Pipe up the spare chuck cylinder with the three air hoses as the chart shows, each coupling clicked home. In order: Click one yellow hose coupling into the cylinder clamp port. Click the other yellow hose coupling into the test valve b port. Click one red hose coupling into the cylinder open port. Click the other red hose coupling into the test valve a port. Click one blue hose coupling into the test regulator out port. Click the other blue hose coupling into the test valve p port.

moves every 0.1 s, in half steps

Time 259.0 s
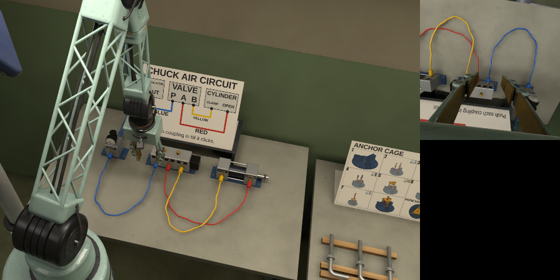C550 R457842510502599513402500520070e451641488

done
